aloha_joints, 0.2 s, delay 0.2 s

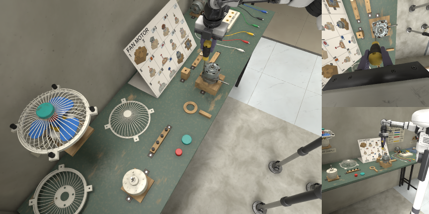R joints 50 113 -86 88 -67 94 126, 779 -29 272, 1 0 -100, -100 -6 -1, 31. Torso joints 631. Base. Camera 562 596 913, 31 -39 -87, -84 -53 -6
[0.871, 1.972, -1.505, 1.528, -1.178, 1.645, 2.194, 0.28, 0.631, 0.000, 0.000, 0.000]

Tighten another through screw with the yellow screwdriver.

[0.864, 1.951, -1.477, 1.522, -1.202, 1.682, 2.383, 0.19, 0.630, 0.000, 0.000, 0.000]
